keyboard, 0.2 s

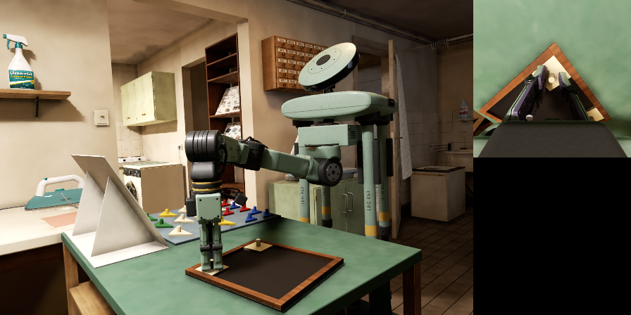R -68 260 676, 0 100 0, -14 0 99, 24. Base. Camera 294, 0 6 100, 100 5 0

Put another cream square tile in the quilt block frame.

> r1 x1
